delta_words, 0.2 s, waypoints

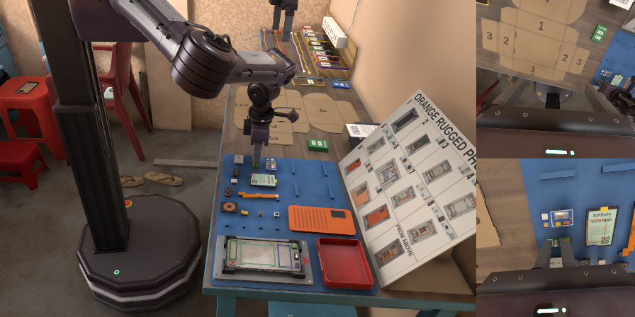R 89 576 787, 0 100 0, -4 0 -100, 18. L 149 292 1056, 0 100 0, 16 0 -99, 110. Base. Camera 607, 4 60 80, 100 -6 0

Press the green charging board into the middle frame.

R left 1 down 6 L right 0 tipaway 0 B500500500
